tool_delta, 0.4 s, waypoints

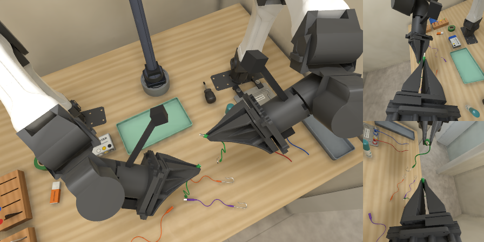R 15 424 90, 84 54 -6, 36 -64 -67, 6. L 48 358 136, -79 48 -38, -15 45 88, 5. Camera 687, -2 91 41, 100 2 0

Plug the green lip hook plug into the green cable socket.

R497506530476496454494 L458504490496495484495
